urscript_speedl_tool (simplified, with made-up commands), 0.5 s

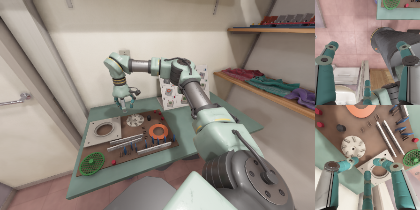R -177 362 464, 0 100 0, -74 0 -67, 38, tips 0 -33 147, 20 12 147, -20 12 147. L -376 184 -27, 0 100 0, 66 0 75, 142, tips 0 82 147, 71 -41 147, -71 -41 147. Base. Head -42 36. Camera 529, 0 59 81, 100 0 0

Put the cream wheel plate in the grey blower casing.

right: speedl(in_tool([-0.051, -0.088, 0.121, 0.00, 0.00, 0.00]), a=5)
right: rq_move(208)
right: set_thumb([0.000, 0.012, 0.000])
right: set_index([-0.004, -0.002, 0.000])
right: set_middle([0.004, -0.002, 0.000])
left: speedl(in_tool([0.001, -0.021, -0.001, 0.00, 0.00, -0.08]), a=5)
left: rq_move(0)
left: set_thumb([0.000, 0.000, 0.000])
left: set_index([0.000, 0.000, 0.000])
left: set_middle([0.000, 0.000, 0.000])
set_base([0.000, 0.000, 0.000])
set_head([0.00, 0.00])
